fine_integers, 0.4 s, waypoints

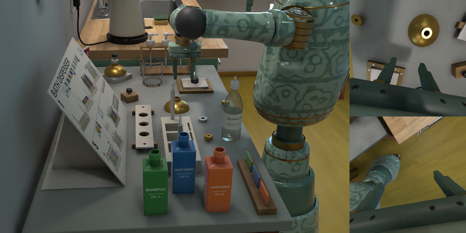R 215 -410 262, 1 0 -100, 0 -100 0, 110. L 402 98 101, 0 -1 -100, 95 32 0, 49. Base. Camera 106 1564 651, 20 -88 -43, -97 -22 1
21507,-41016,26219,31415,9,97,11000,40224,9839,10065,18218,25511,-22,4938,0,0,0

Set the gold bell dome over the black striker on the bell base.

21521,-41001,26216,31400,15,92,11000,41030,17243,9077,18100,25701,92,4938,0,12,2
